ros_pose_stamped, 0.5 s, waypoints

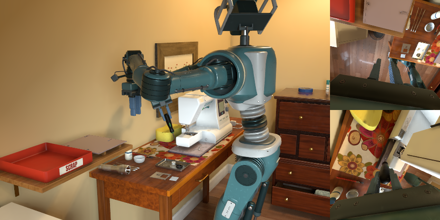R 509 -186 948, -27 -17 -95, -71 -62 32, 25. L 357 329 1098, 0 0 -100, -1 -100 0, 23. Base. Camera -393 1389 1382, 49 -85 -21, -87 -50 -2
right_pose: {position: {x: 0.5094, y: -0.1857, z: 0.9483}, orientation: {x: 0.897, y: -0.412, z: -0.087, w: 0.137}}
right_gripper: {position: 0.0253}
left_pose: {position: {x: 0.3569, y: 0.3285, z: 1.0982}, orientation: {x: -1.000, y: 0.003, z: -0.001, w: 0.001}}
left_gripper: {position: 0.0233}
base: {forward: 0.0000, left: 0.0000, turn_left: 0.000}

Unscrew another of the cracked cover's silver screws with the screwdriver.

right_pose: {position: {x: 0.5081, y: -0.1862, z: 0.9493}, orientation: {x: 0.548, y: -0.820, z: 0.000, w: 0.163}}
right_gripper: {position: 0.0003}
left_pose: {position: {x: 0.3566, y: 0.3283, z: 1.0980}, orientation: {x: -1.000, y: 0.003, z: -0.001, w: 0.001}}
